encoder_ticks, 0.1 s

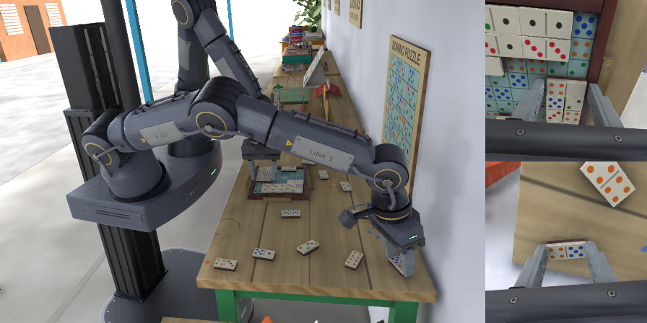R joints 3 71 2 40 -16 58 -31, 714 -197 20, 19 13 -97, -56 83 0, 46. L joints -62 53 -44 123 17 32 113, 333 93 29, -3 16 -99, -98 -20 0, 53. Torso joints 396. Base. Camera 660 -826 518, -36 84 -41, 93 36 -8
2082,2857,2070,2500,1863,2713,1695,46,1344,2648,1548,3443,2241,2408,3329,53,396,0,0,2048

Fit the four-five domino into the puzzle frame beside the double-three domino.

2078,2847,2071,2502,1864,2723,1693,37,1333,2637,1536,3443,2235,2423,3331,53,396,0,0,2048
